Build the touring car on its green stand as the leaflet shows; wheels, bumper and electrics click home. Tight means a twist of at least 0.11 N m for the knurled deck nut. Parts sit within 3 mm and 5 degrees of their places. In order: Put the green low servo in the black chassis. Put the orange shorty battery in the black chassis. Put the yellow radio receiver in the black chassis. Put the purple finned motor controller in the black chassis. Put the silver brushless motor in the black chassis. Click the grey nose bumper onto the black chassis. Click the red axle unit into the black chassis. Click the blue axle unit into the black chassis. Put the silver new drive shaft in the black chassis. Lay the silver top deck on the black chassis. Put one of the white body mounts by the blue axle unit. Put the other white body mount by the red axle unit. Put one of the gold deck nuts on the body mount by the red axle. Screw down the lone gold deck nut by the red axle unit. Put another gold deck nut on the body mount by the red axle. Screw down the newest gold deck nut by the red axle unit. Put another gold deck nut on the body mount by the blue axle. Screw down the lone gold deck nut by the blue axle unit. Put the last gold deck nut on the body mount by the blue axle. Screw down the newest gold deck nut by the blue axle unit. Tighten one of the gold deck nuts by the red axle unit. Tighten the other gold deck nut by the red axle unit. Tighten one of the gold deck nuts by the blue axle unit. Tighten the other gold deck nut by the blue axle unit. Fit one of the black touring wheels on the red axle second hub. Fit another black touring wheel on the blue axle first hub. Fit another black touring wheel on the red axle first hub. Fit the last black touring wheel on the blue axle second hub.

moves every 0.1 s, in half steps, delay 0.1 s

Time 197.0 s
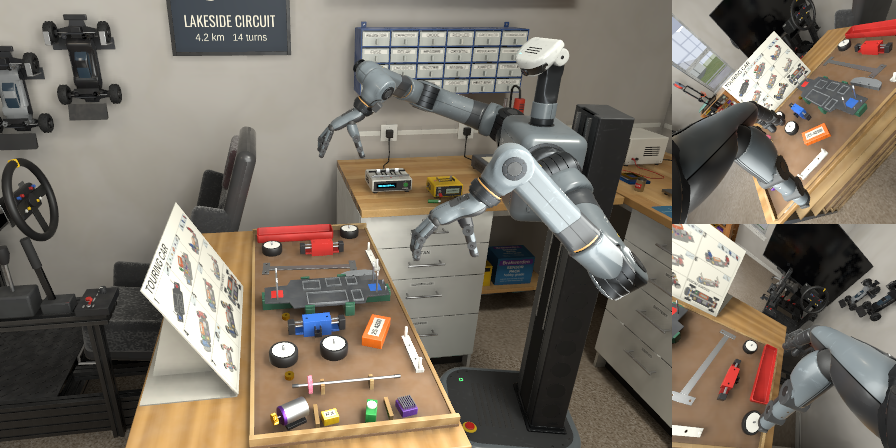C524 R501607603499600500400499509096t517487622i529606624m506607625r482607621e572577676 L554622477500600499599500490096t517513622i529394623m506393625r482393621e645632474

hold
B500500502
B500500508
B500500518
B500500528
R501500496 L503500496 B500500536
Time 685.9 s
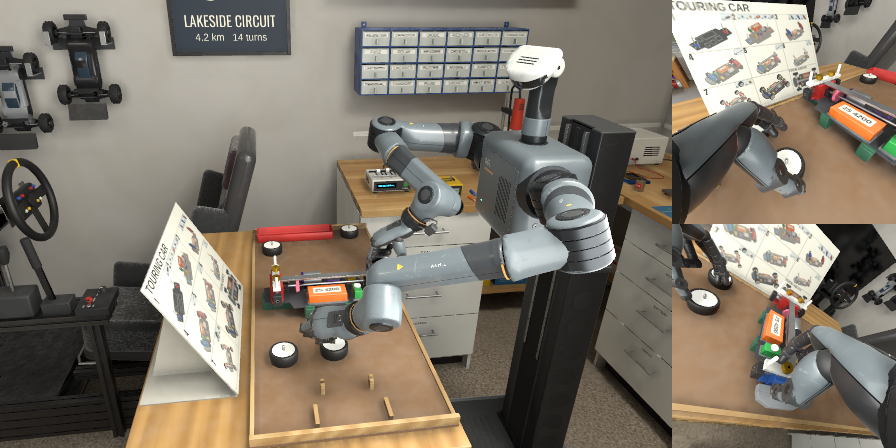C524 R530658519500600499401500515017t517525623i526574625m506544575r487540566e533593604 L497670471508582556599499488078t517501623i528406625m506406625r487460566e596591427

R492498509i500494499
R494500509i500495499
R498500512i500496499
R499500514i500496500
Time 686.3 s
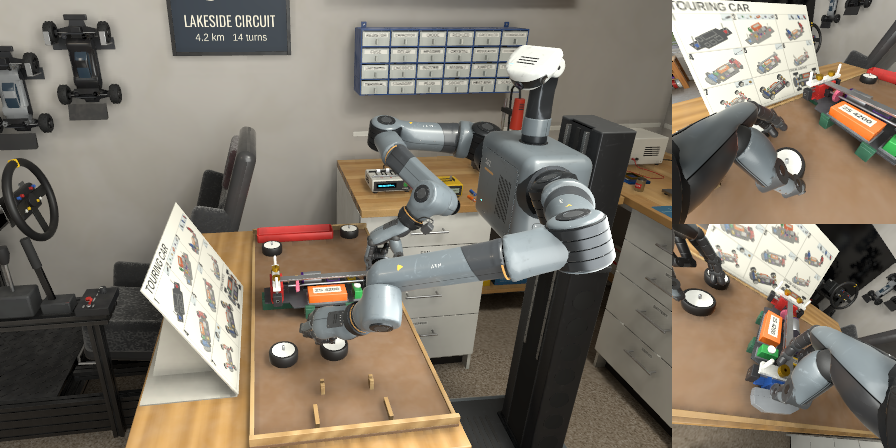C524 R528657521500600499401500514015t517525623i526570625m506544575r487540566e533593606 L497670471508582556599499488078t517501623i528406625m506406625r487460566e596591427

R501498515
R504500513i500496500
R508500512i500495499
R510500510
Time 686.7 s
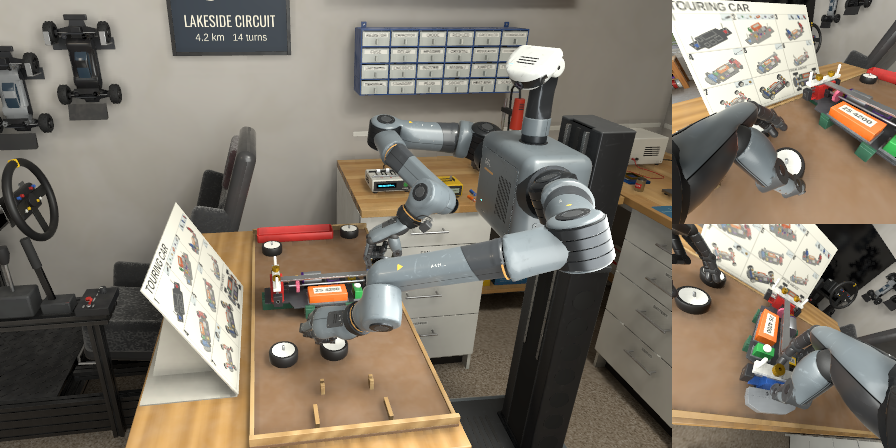C524 R527658524500600499401500515016t517525623i526570626m506544575r487540566e533593609 L497670471508582556599499488078t517501623i528406625m506406625r487460566e596591427

R511500508
R513500507i499494499
R515498505i499493498
R516498501
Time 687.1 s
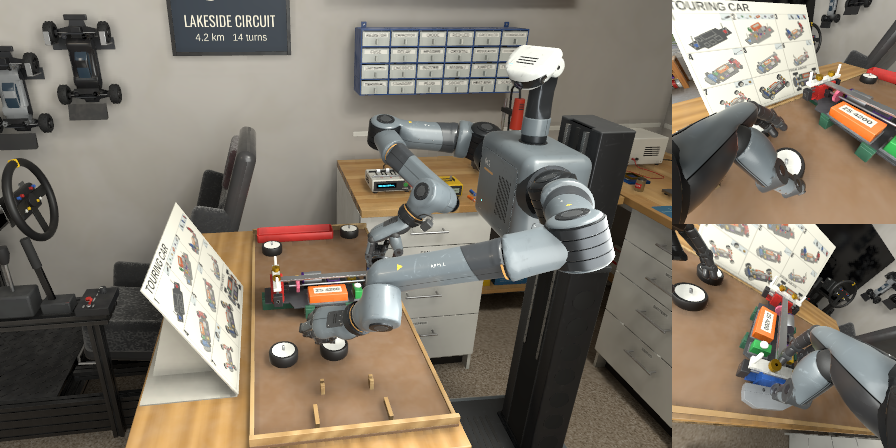C524 R529658526500600499401500515016t517525623i526570625m506544575r487540566e533593610 L497670472508582556599499488078t517501623i528406625m506406625r487460566e596591427

R517500497i499492498
R517500495
R516498493
R514498491
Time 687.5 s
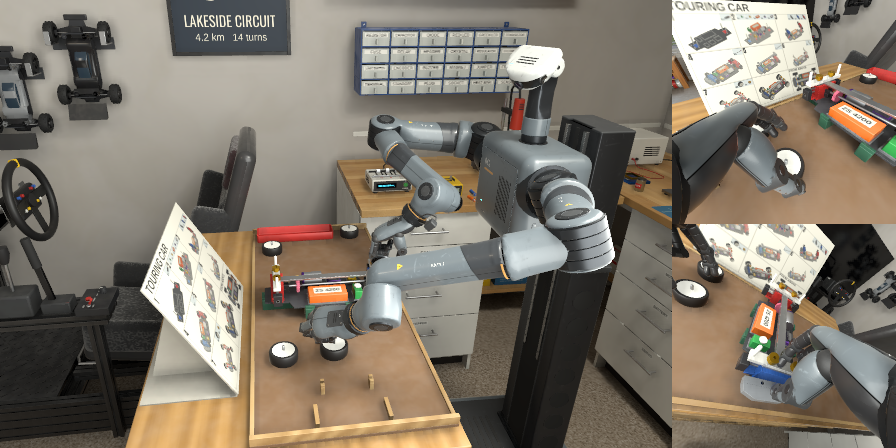C524 R531658526500600499401500515014t517525623i525566624m506544575r487540566e533593610 L497670472508582556599499488078t517501623i528406625m506406625r487460566e596591427

R513498488i500498500
R509498487i500500501
R505500487i500502501
R503500486i500504501e502494482
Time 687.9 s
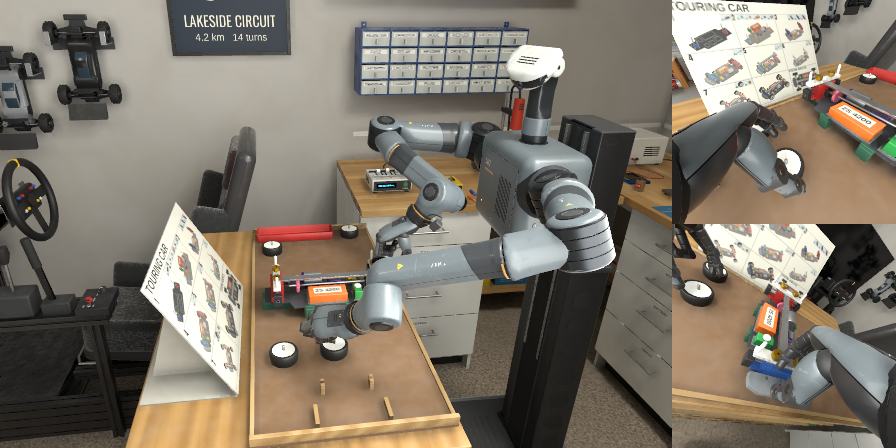C524 R534657524500600499401500515011t517525623i525562624m506544575r487540566e533593607 L497670472508582556599499488078t517501623i528406625m506406625r487460566e596591427

R501500486i501505501
R499500485i501506501
R495502487i501507501
R492502488i501507501
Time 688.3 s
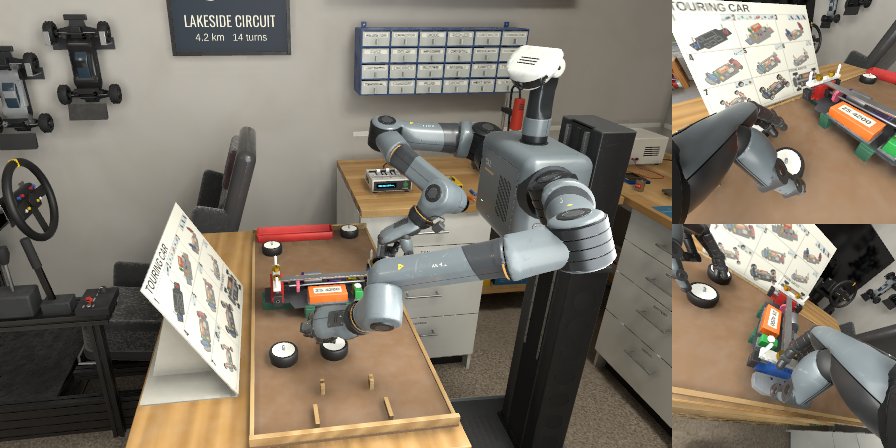C524 R534657522500600499401500515012t517525623i525563624m506544575r487540566e533593605 L498670471507582556599499488078t517501623i528406625m506406625r487460566e596591427

R490502490i501508501
R487502491i501509501
R487500493i501509501
R486500497
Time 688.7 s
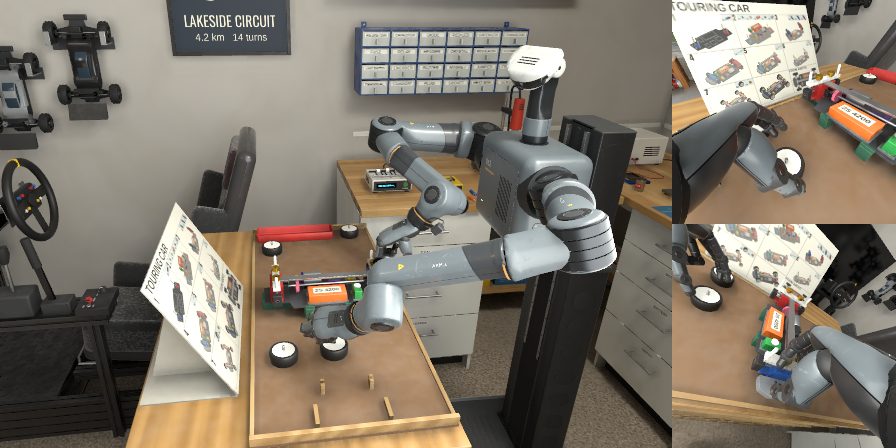C524 R533657520500600499401500514013t517525623i525565624m506544575r487540566e533593603 L498670471507582556599499488078t517501623i528406625m506406625r487460566e596591427

R486502499i501508501
R485502501i501506501
R487500504i500505501
R488500508i500501501
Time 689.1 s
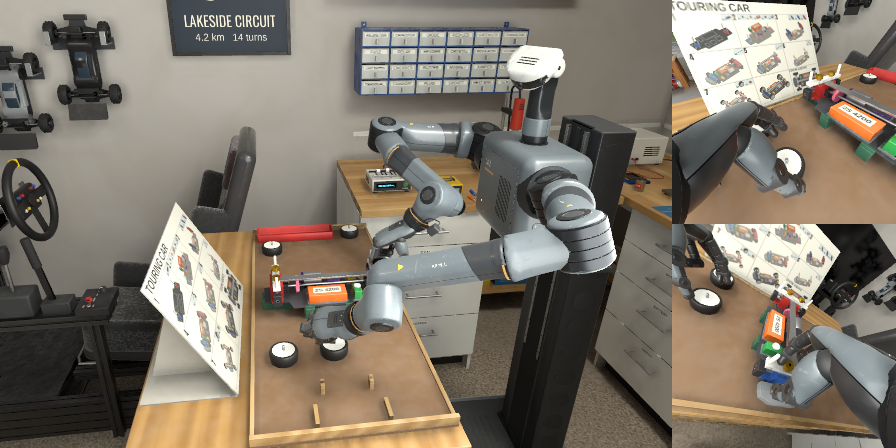C524 R531658519500600499401500514016t517525623i526572625m506544575r487540566e532593603 L497670471508582556599499488078t517501623i528406625m506406625r487460566e596591427

R490500508i500497500
R492500509i500495499
R494500509i500494499
R496500509
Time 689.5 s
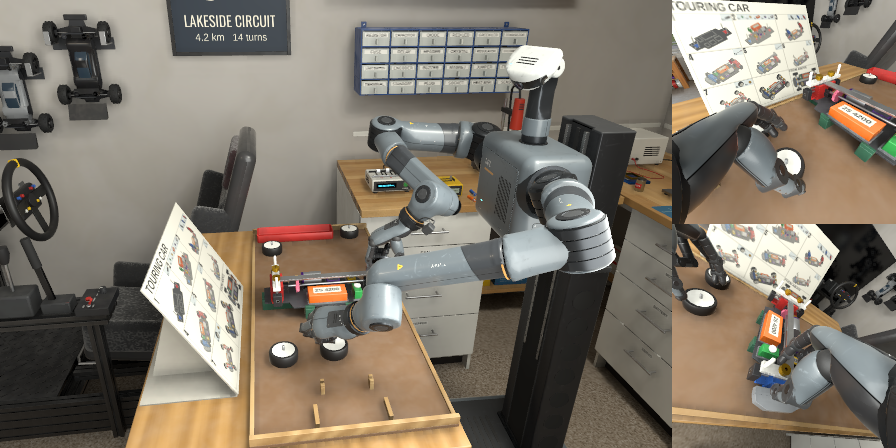C524 R528658521500600499401500515016t517525623i526572625m506544575r487540566e533593605 L497670471508582556599499488078t517501623i528406625m506406625r487460566e596591427

R500500512i500495499
R502500513
R502498509i500495499
Ri500495499
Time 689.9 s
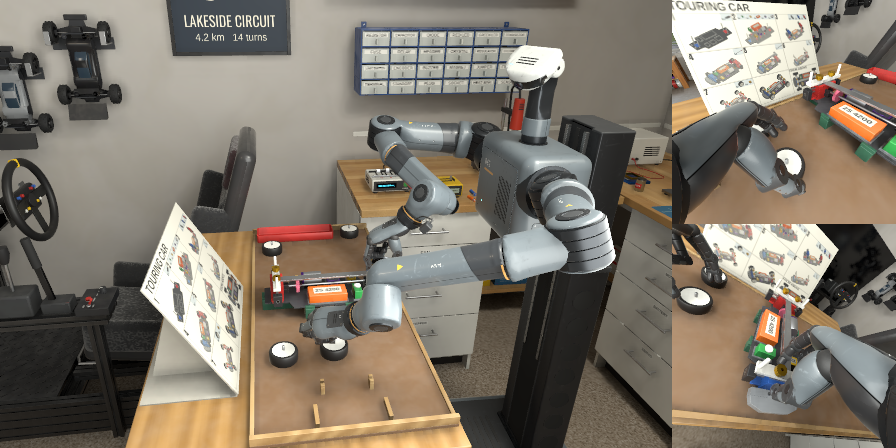C524 R527658523500600499401500515015t517525623i526570625m506544575r487540566e533593608 L497670471508582556599499488078t517501623i528406625m506406625r487460566e596591427

hold
Ri500494499
hold
R504500501
Ri499494499
R505500505
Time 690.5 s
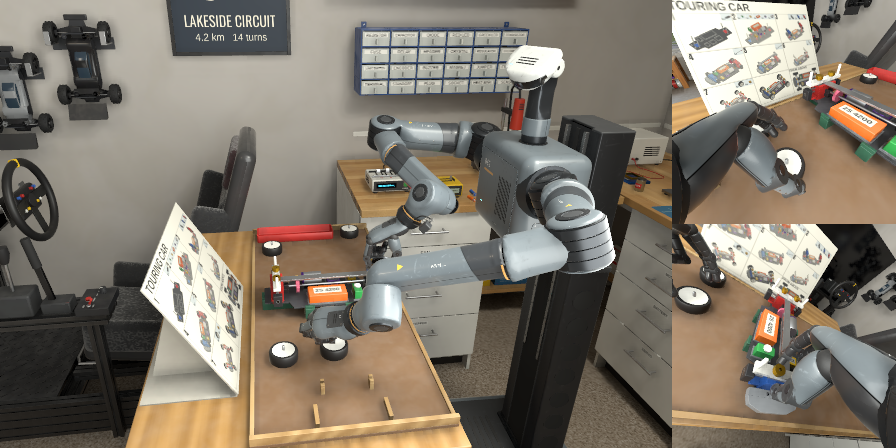C524 R527658523500600499401500515015t517525623i526569625m506544575r487540566e533593608 L497670471508582556599499488078t517501623i528406625m506406625r487460566e596591427

R507498507i499493499
R510498510
R512500511
R513500507
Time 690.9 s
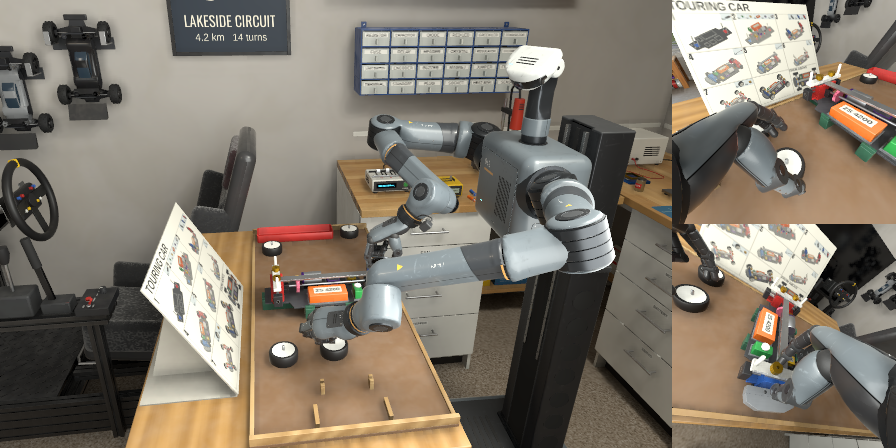C524 R528658525500600499401500515015t517525623i526570625m506544575r487540566e533593609 L497670471508582556599499488078t517501623i528406625m506406625r487460566e596591427

R516498503
R516498501i499492498
R516500499i499491498
R517500495
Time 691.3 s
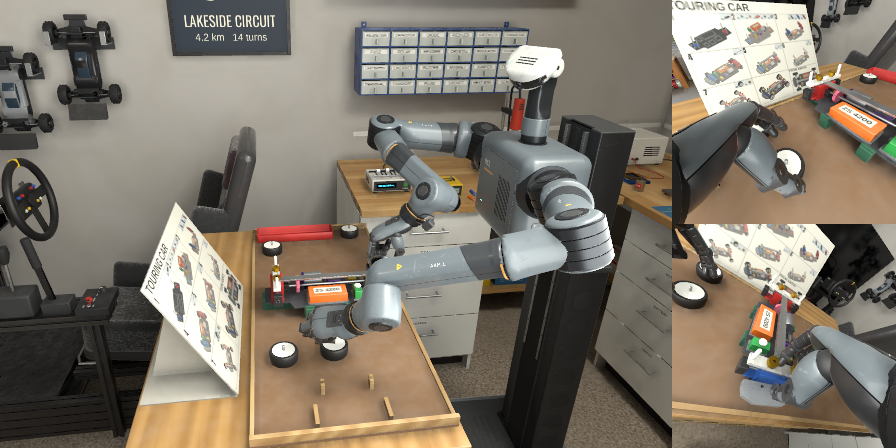C524 R530658526500600499401500515014t517525623i525568625m506544575r487540566e533593610 L497670472508582556599499488078t517501623i528406625m506406625r487460566e596591427

R516498493
R514498491
R512498490i500499500
R510498490i500501500e501494484
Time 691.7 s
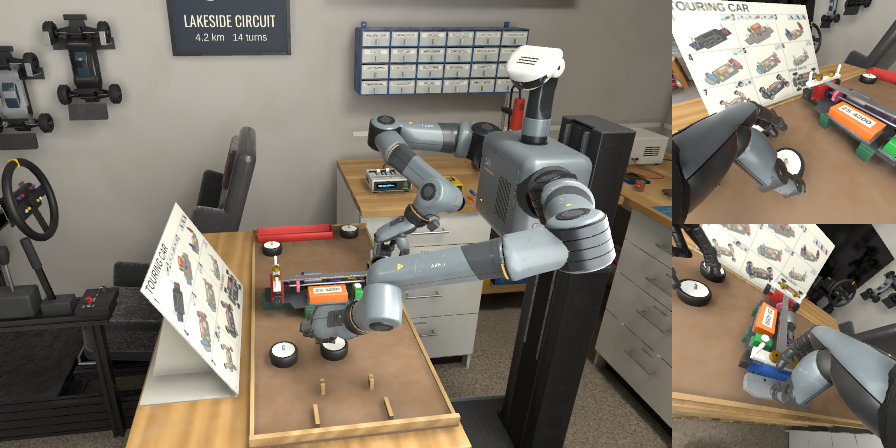C524 R533658526500600499401500515011t517525623i525562624m506544575r487540566e533593609 L497670472508582556599499488078t517501623i528406625m506406625r487460566e596591427

R507500487i500503501
R505500487i500504501
R503500486i501505501
R499500485i501506501
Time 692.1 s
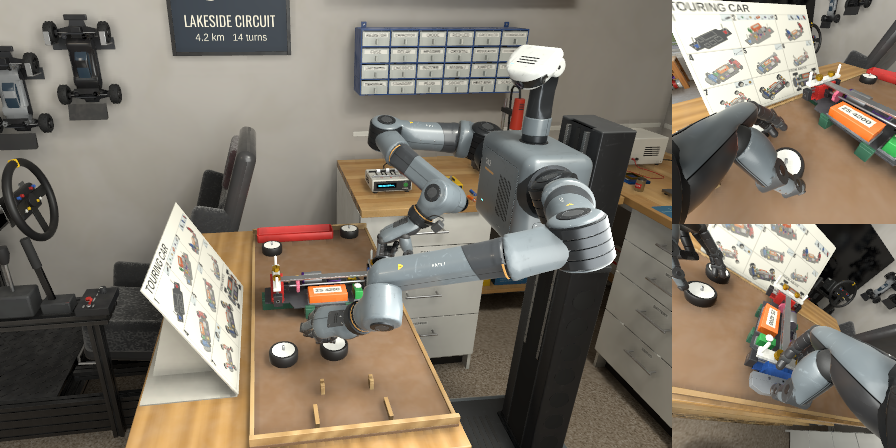C524 R534657523500600499401500515011t517525623i525563624m506544575r487540566e533593606 L497670472507582556599499488078t517501623i528406625m506406625r487460566e596591427

R495500487i501507501
R492500488i501507501
R490502490i501508501
R487502491i501508501
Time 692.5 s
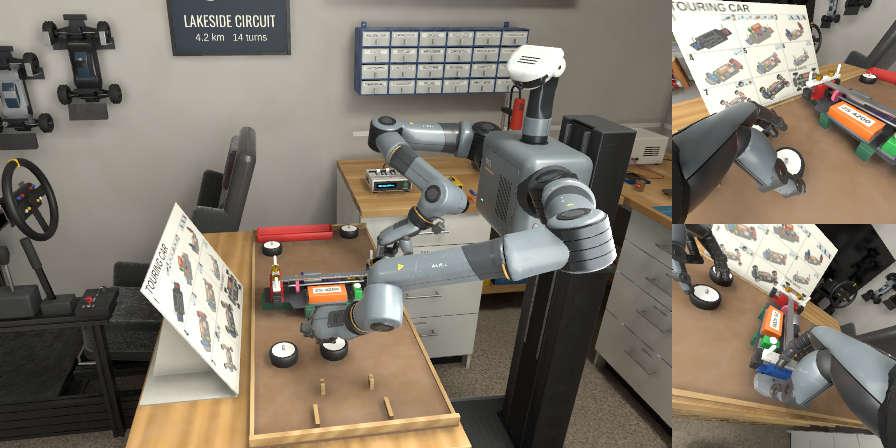C524 R534657521500600499401500514012t517525623i525564624m506544575r487540566e532593604 L498670471507582556599499488078t517501623i528406625m506406625r487460566e596591427

R487502493i501509502
R485502495
R484502499i501509502
R485502503
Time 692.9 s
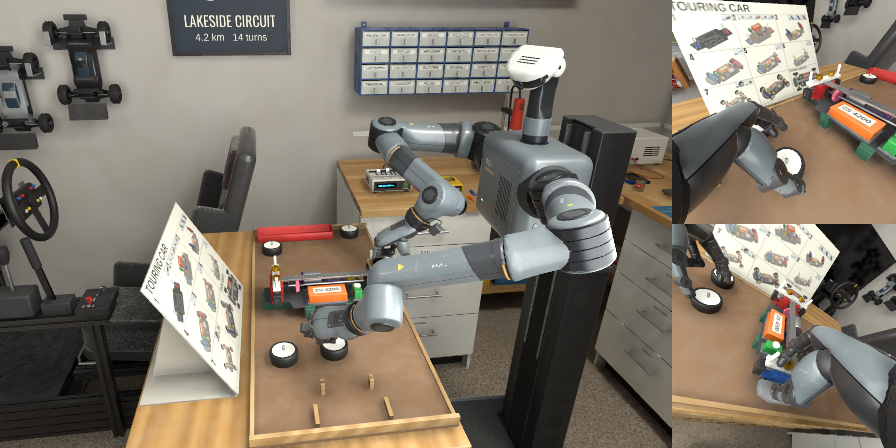C524 R531657519500600499401500514015t517525623i526570625m506544575r487540566e532593603 L497670471507582556599499488078t517501623i528406625m506406625r487460566e596591427

R487500505
R490500508i500502500
R492500509i500498499
R493500507i500495499
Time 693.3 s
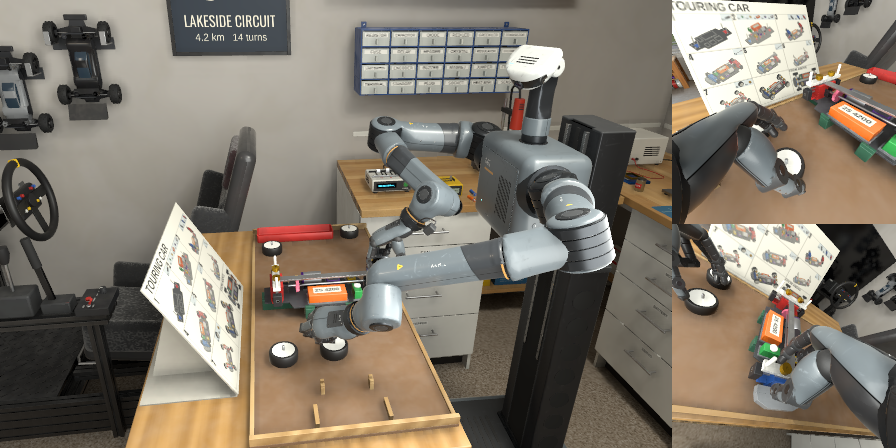C524 R529658520500600499401500515017t517525623i526574626m506544575r487540566e532593604 L497670472508582556599499488078t517501623i528406625m506406625r487460566e596591427

R494500509i500494499
R496498511i500494499
R500498512i500494499
R502500513
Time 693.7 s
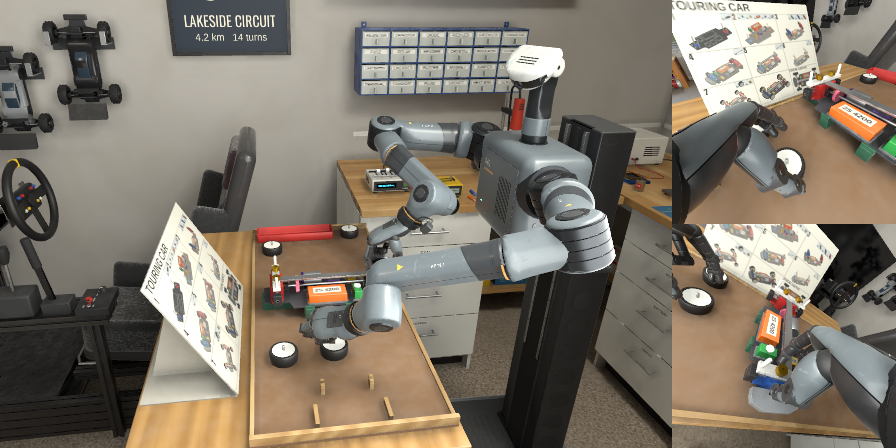C524 R528658522500600499401500515016t517525623i526571625m506544575r487540566e533593607 L497670471508582556599499488078t517501623i528406625m506406625r487460566e596591427

R504500511i500494499
R506500511
R508500510i499494499
R511498508i499493499
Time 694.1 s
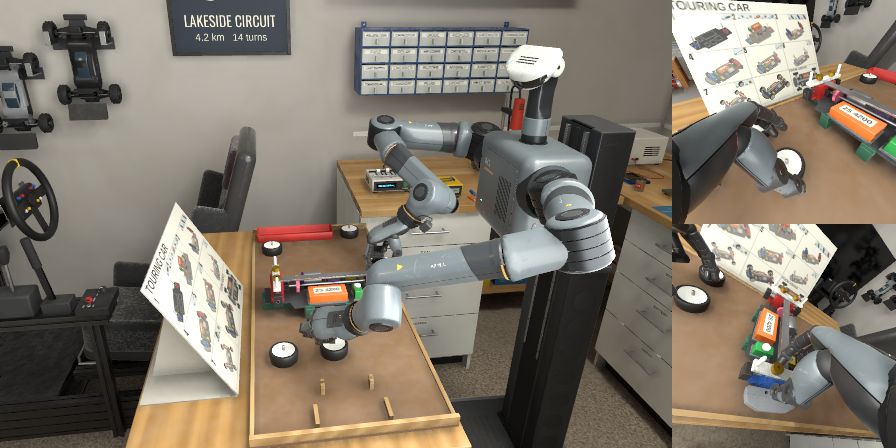C524 R528658524500600499401500515016t517525623i526570625m506544575r487540566e533593609 L497670471508582556599499488078t517501623i528406625m506406625r487460566e596591427

R513498507
R515500505i499492499
R516500501
R516500499i499491498e502494492
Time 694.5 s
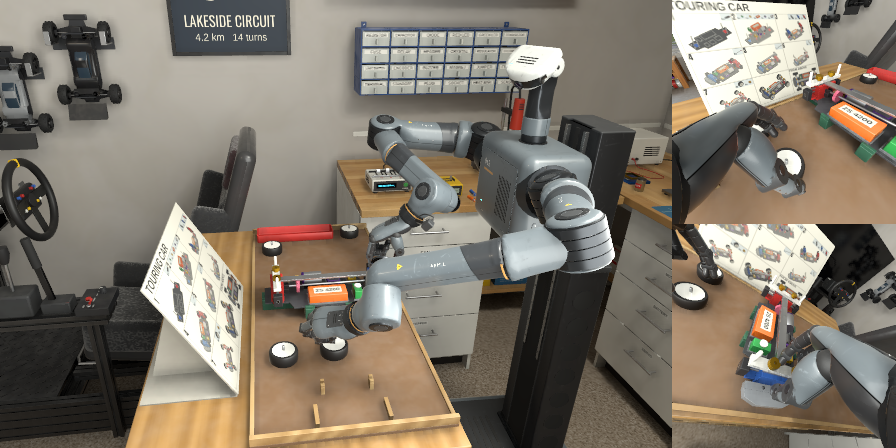C524 R529658526500600499401500515016t517525623i526571626m506544575r487540566e533593610 L497670472508582556599499488078t517501623i528406625m506406625r487460566e596591427

R517500495i499490498
R516498493
R516498491
R516498489
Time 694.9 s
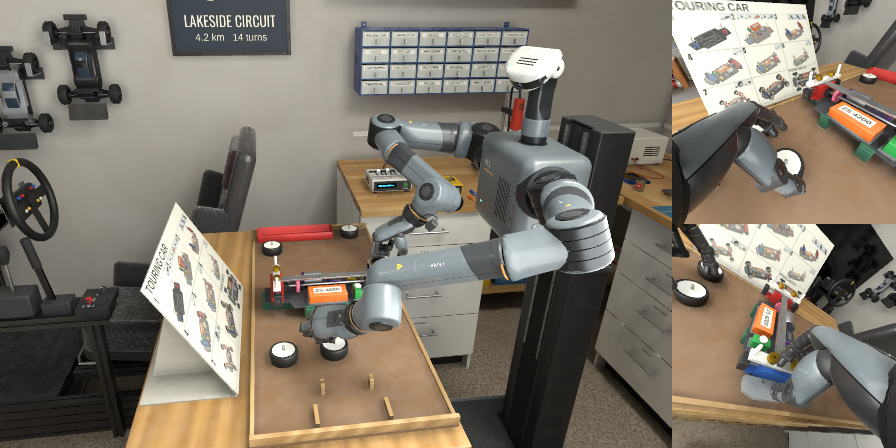C524 R532658526500600500401500516014t517525623i525567625m506544575r487540566e533592609 L497670472508582556599499488078t517501623i528406625m506406625r487460566e596591427

R513498484
R510498482i500497499
R505500487i500503500
R500500490i501506501
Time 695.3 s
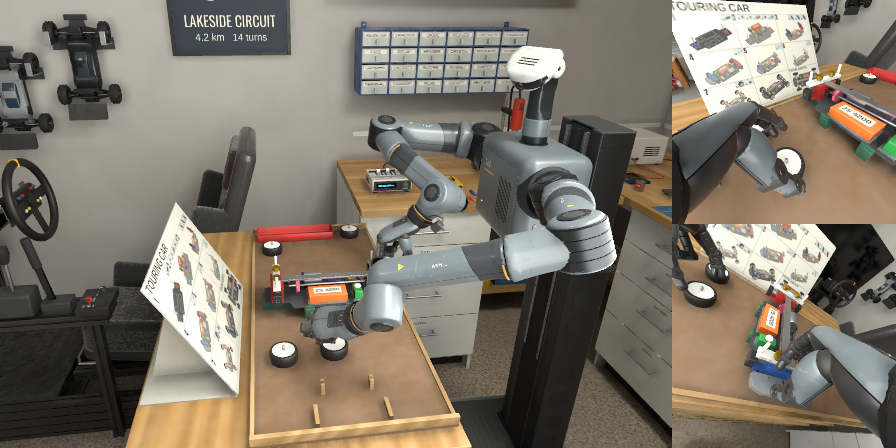C524 R534657523500600499401500515011t517525623i525561624m506544575r487540566e533593607 L497670471507582556599499488078t517501623i528406625m506406625r487460566e596591427

R498500491i501506501
R496500489i501507501
R494500489i501508502
R490502488i501508502
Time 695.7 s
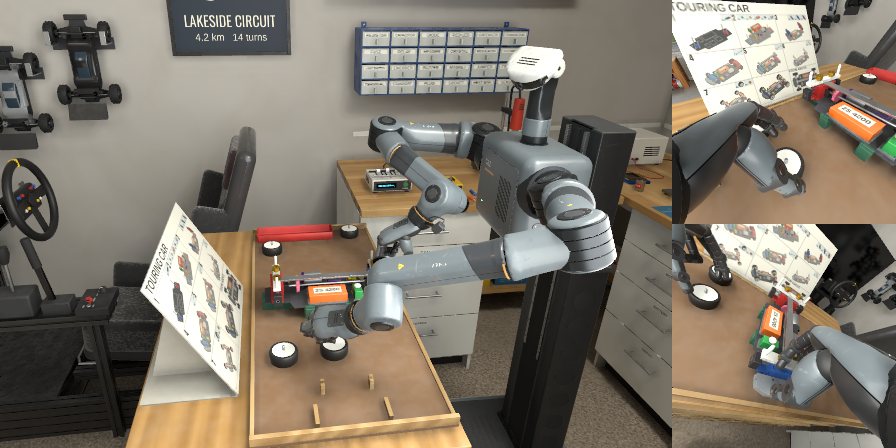C524 R534657521500600499401500515012t517525623i525563624m506544575r487540566e533593604 L498670472507582556599499488078t517501623i528406625m506406625r487460566e596591427

R487502491i501509502
R487502495
R486502499i501507501
R485500501
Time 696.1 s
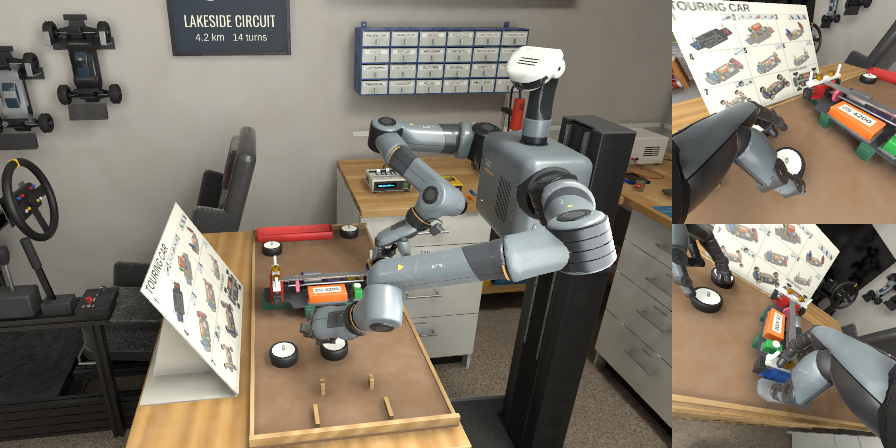C524 R532657519500600499401500514013t517525623i525567625m506544575r487540566e533593603 L497670471507582556599499488078t517501623i528406625m506406625r487460566e596591427

R485502503
R489500506
R490500508i500501500
R492500509i500499500
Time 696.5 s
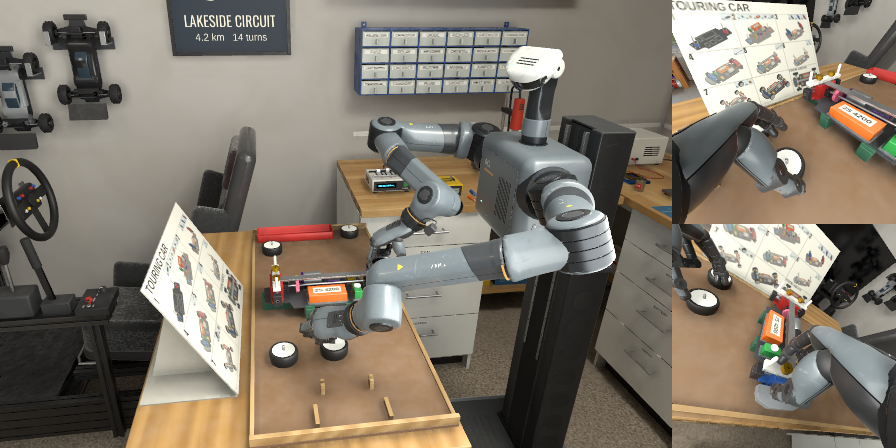C524 R529658520500600499401500515017t517525623i526573626m506544575r487540566e533593604 L497670471508582556599499488078t517501623i528406625m506406625r487460566e596591427

R494500509i500497500
R496500509i500496499
R496500509i500495499
R498500512
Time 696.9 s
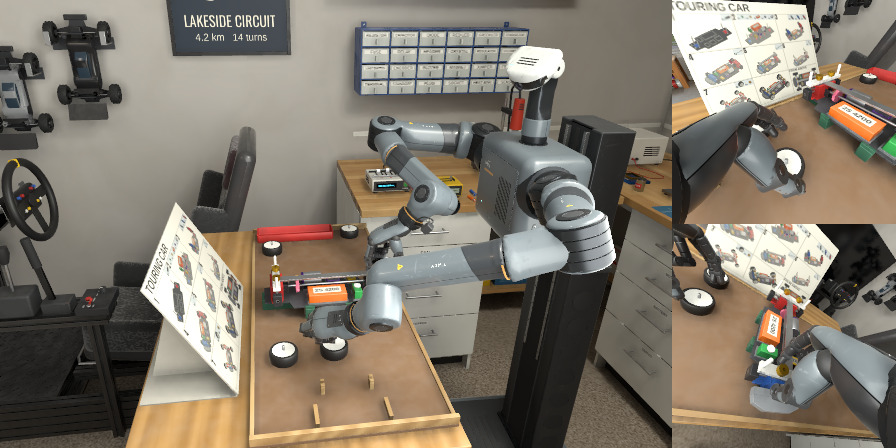C524 R528658521500600499401500514016t517525623i526572625m506544575r487540566e533593606 L497670471508582556599499488078t517501623i528406625m506406625r487460566e596591427

R500500512i500496499
R502500509i500495499
hold
Ri500495499
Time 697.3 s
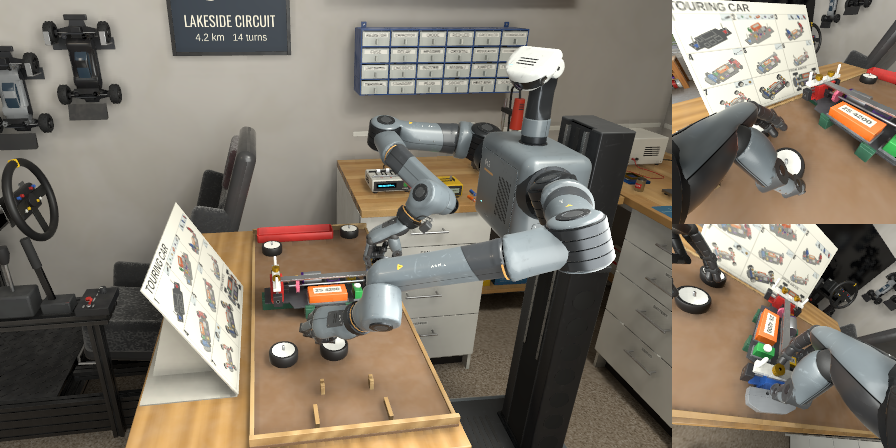C524 R527658523500600499401500515016t517525623i526570625m506544575r487540566e533593608 L497670472508582556599499488078t517501623i528406625m506406625r487460566e596591427

Ri500494499
hold
hold
R504498501i499494499
R505498505
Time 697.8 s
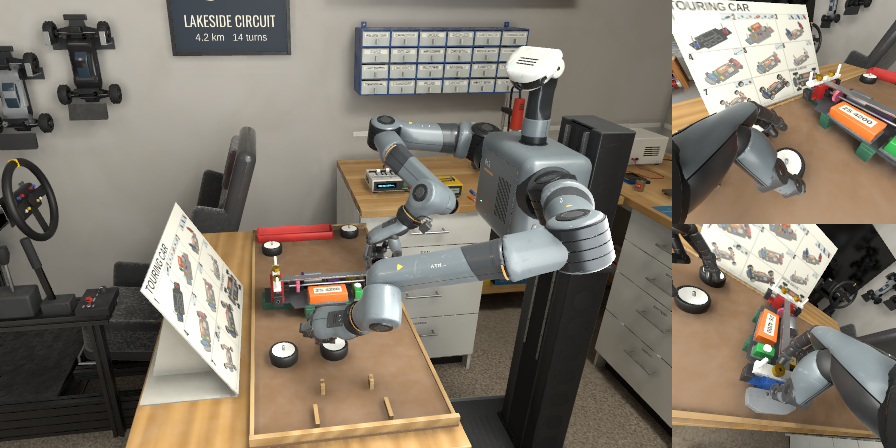C524 R527658523500600499401500515015t517525623i526569625m506544575r487540566e533593608 L497670472508582556599499488078t517501623i528406625m506406625r487460566e596591427

R507500507
R510500510
R512498511i499493499
R514498509
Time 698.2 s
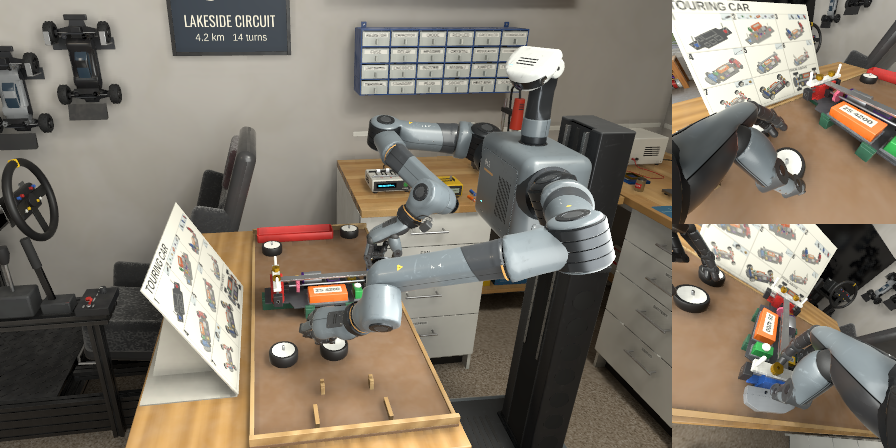C524 R528658524500600499401500515016t517525623i526570625m506544575r487540566e533593609 L497670471508582556599499488078t517501623i528406625m506406625r487460566e596591427

R515500505i499491499
R516500499e502494492
R517500497i499491498
R517500495
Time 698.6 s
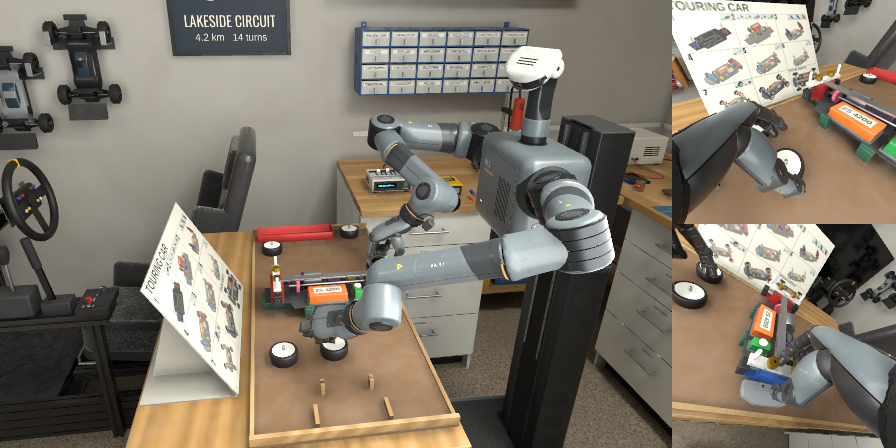C524 R530658526500600499401500515016t517525623i526571626m506544575r487540566e533592610 L497670472508582556599499488078t517501623i528406625m506406625r487460566e596591427

R518500493i499489497
R520498490500498500500i499488497
R521498488i499487497
R500498498500500500500i499487497
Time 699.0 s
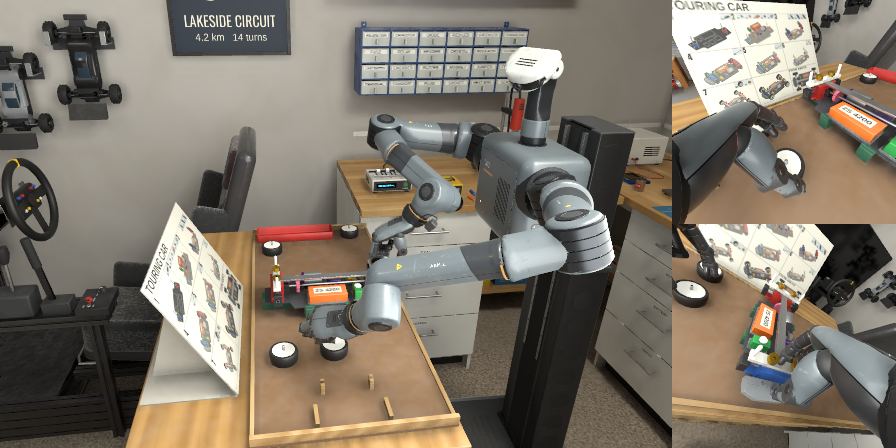C524 R531658526499600500401500516016t517525623i526571625m506544575r487540566e533592609 L497670472508582556599499488078t517501623i528406625m506406625r487460566e596592427

Ri500496499
Ri501506501
Ri501510502
Ri501512503 L500500502
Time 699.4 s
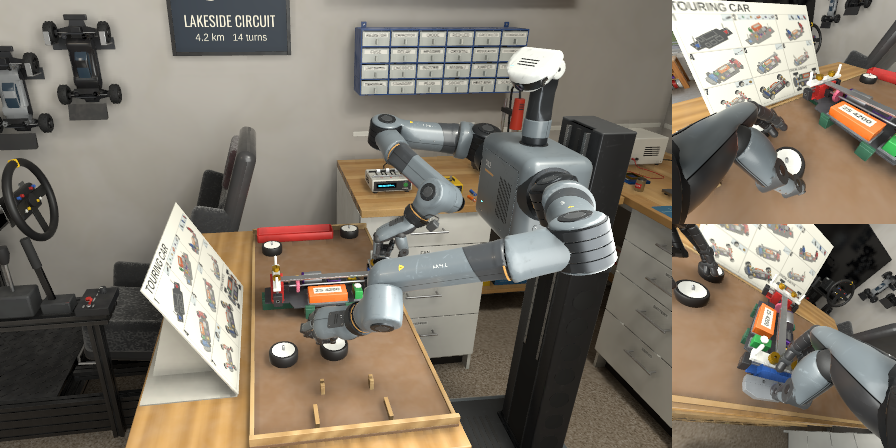C524 R532657526499600500401499516009t517525623i525558622m506544575r487540566e533592609 L498670471507582556599499488078t517501623i528406625m506406625r487460566e597592427

R498500500i501513503 L500500502
R496502499i501511502
Ri501508501
R504498499i501508501
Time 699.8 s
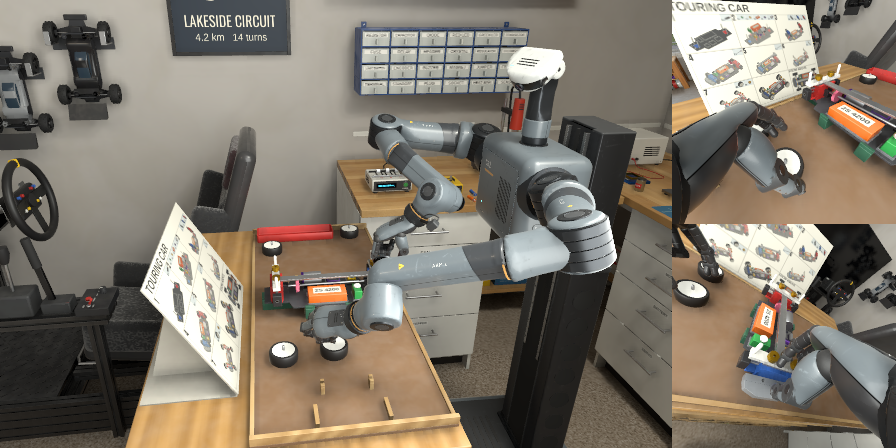C524 R532657526499600500401499516014t517525623i525567625m506544575r487540566e533592609 L497670472507582556599499488078t517501623i528406625m506406625r487460566e596592427

R513494498
R513486498 L498500498
R506476499
R500464498i500499500 L502500498
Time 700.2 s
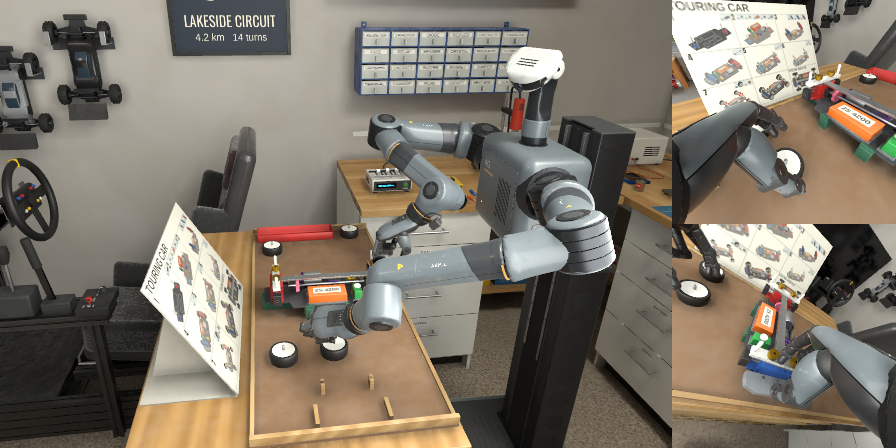C524 R534656526499600500401500516017t517525623i526574625m506544575r487540566e533592609 L497670472508582556599499488078t517501623i528406625m506406625r487460566e596592427

R494454499500498500500i500495500e505464505
R472456496500490500500i500494499e507460514
R445468489500482500500e505476524
R416482483500472500500e504492529
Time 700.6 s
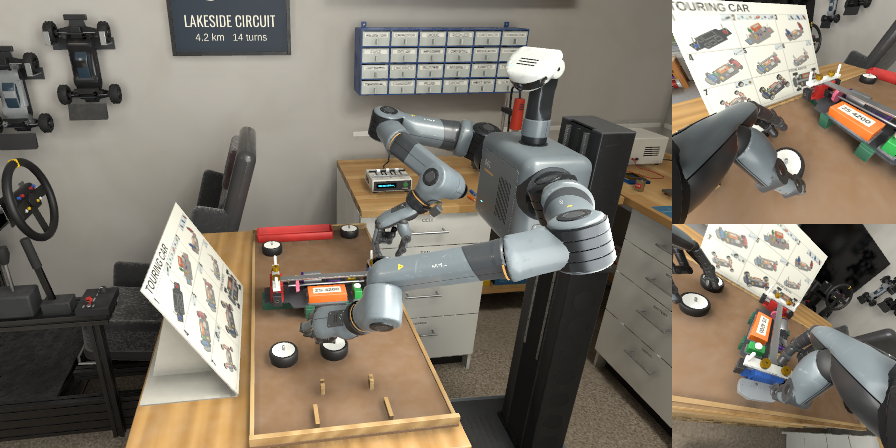C524 R531647525499600500401499513016t517525623i526571625m506544575r487540566e534586610 L497670471507582556599499488078t517501623i528406625m506406625r487460566e596591427

R392488480500464500500i500499500e504500531
R380494480498460500500e504504529
R376498479498458500500e502506519
R376500477498458500500
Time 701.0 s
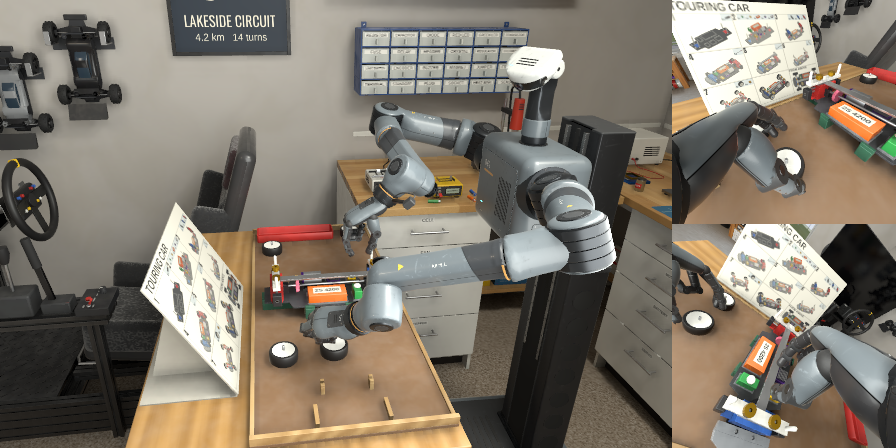C524 R510645521500600500401500488015t517525623i525568625m506544575r487540566e535585616 L497670472508582556599499488078t517501623i528406625m506406625r487460566e596592427

R376502477498458502500
R376508477498458502500
R376510477498460502500e493520464
R388514479498464502500e495520456
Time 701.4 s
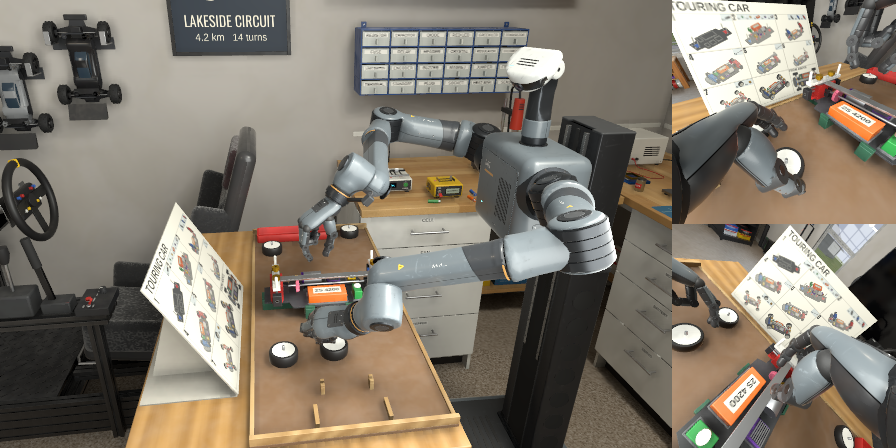C524 R484645516500600501409500459014t517525623i525568625m506544575r487540567e534589614 L497670472508582556599499488078t517501623i528406625m506406625r487460566e596592427

R404516483498468502500e494528448
R433522487498476502500e497528456
R465524493e499520475
R486518499500496502500
